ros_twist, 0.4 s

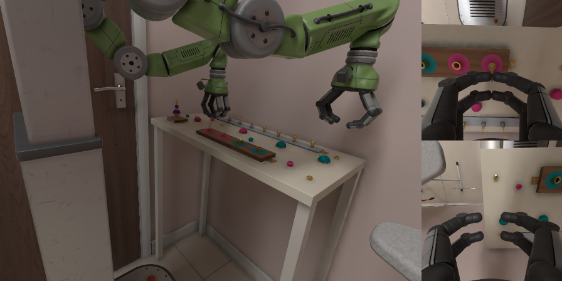R 456 -339 135, 0 0 -100, 0 100 0, 28, tips 18 -22 131, 18 22 130, -18 22 130, -18 -22 130. L 404 91 68, 0 0 -100, 1 100 0, 0, tips 18 8 130, 18 -7 131, -18 -7 130, -18 7 130. Base. Camera -159 -523 257, 63 70 -32, 76 -65 7

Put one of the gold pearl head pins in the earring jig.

right_twist: {linear: {x: 0.000, y: 0.000, z: 0.000}, angular: {x: 0.00, y: 0.00, z: 0.00}}
right_gripper: {position: 0.028}
right_thumb: {thumb_x: 0.000, thumb_y: 0.000, thumb_z: 0.000}
right_index: {index_x: 0.000, index_y: 0.000, index_z: 0.000}
right_middle: {middle_x: 0.000, middle_y: 0.000, middle_z: 0.000}
right_ring: {ring_x: 0.000, ring_y: 0.000, ring_z: 0.000}
left_twist: {linear: {x: 0.000, y: 0.001, z: -0.019}, angular: {x: 0.00, y: 0.00, z: 0.00}}
left_gripper: {position: 0.001}
left_thumb: {thumb_x: 0.000, thumb_y: 0.000, thumb_z: 0.000}
left_index: {index_x: 0.000, index_y: 0.000, index_z: 0.000}
left_middle: {middle_x: 0.000, middle_y: 0.000, middle_z: 0.000}
left_ring: {ring_x: 0.000, ring_y: 0.000, ring_z: 0.000}
cmd_vel: {linear: {x: 0.000, y: 0.000}, angular: {z: 0.000}}
